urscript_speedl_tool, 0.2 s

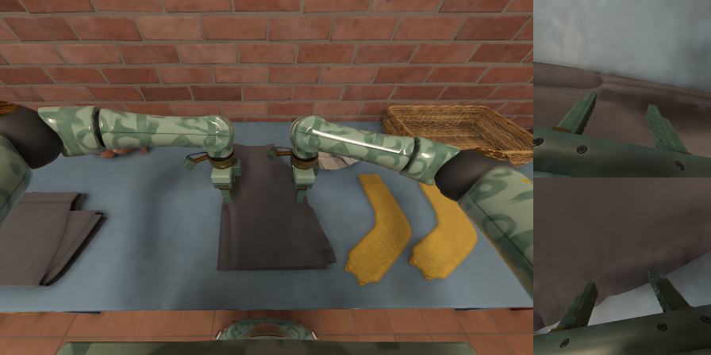R 96 454 335, 0 100 -1, -2 1 100, 73. L -115 453 334, 0 100 -1, 0 1 100, 71. Base. Head 0 50. Camera 504, 0 77 64, 100 0 0

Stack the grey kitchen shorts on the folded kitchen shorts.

speedl(in_tool([0.001, 0.004, 0.060, 0.00, 0.00, 0.00]), a=5) # right
rq_move(87) # right
speedl(in_tool([0.000, -0.002, 0.065, 0.00, 0.00, 0.00]), a=5) # left
rq_move(91) # left
set_base([0.000, 0.000, 0.00])
set_head([0.00, 0.00])
